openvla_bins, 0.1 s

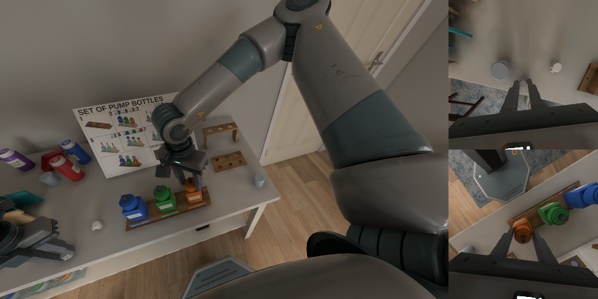R -115 118 514, -1 68 74, -94 -25 22, 52. L -493 320 458, -1 68 74, 75 -48 45, 23. Base. Camera 1384, 1 -67 -74

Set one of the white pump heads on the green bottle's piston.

128 119 119 128 128 128 104 132 119 123 130 131 130 35 128 128 128
